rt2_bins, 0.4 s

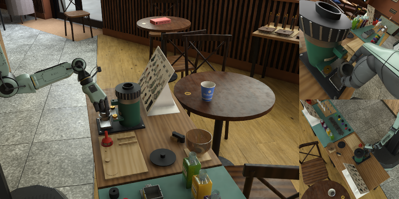R 530 -2 898, 16 7 -98, 34 -94 -1, 31, tips 20 21 149, 19 90 150, 8 54 75, -14 52 67. Base. Camera 446 -1311 1680, 21 85 -49, 97 -25 -1

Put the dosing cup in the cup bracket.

0 128 128 121 128 128 128 219 128 128 128 128 128 128 128 128 128 128 128 128 128 128 128
